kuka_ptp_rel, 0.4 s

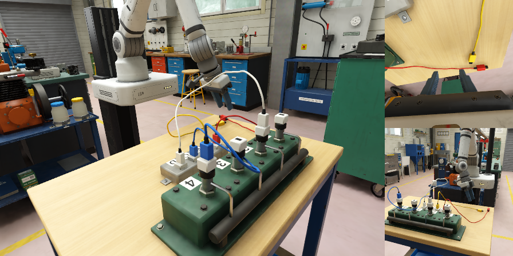R joints 1 36 121 58 27 49, 536 78 115, 14 38 -91, -97 24 -5, 46. Torso joints 569. Base. Camera 1015 -579 357, -65 66 -38, 72 69 -5

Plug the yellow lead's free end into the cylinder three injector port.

PTP_REL {A1 2.87, A2 7.23, A3 7.73, A4 32.15, A5 12.31, A6 -34.79}
